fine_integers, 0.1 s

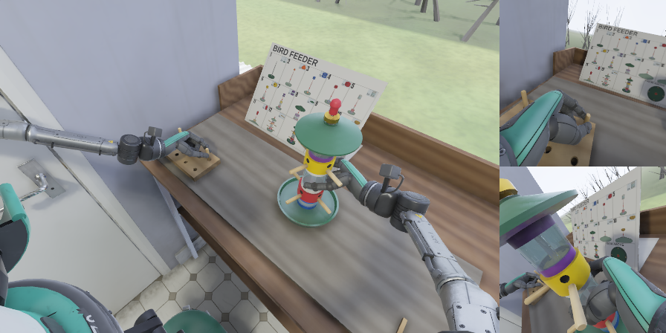R 582 -2 1073, -45 80 -40, 87 49 1, 46, tips 16 14 124, 24 74 125, 6 77 125, -10 43 58, -22 41 52. L 487 317 1003, 47 -59 -66, -82 -56 -9, 0, tips 19 -42 123, 19 -63 126, 6 -43 74, -10 -40 66, -21 -39 60. Base. Camera 200 -159 1538, 48 47 -74, 69 -73 -1
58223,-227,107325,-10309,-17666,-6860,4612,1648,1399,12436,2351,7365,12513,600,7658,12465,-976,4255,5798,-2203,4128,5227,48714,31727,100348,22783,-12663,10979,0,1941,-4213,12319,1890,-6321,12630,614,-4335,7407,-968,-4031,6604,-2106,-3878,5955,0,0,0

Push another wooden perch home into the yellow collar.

58240,-220,107317,-10301,-17633,-6848,3135,1621,2294,12337,2343,7310,12505,593,7363,12387,-976,4224,5827,-2138,4128,5151,48727,31711,100346,22779,-12668,10975,43,1978,-4633,12178,1809,-5999,12506,580,-4331,7355,-973,-4034,6602,-2080,-3873,5958,2,0,-1
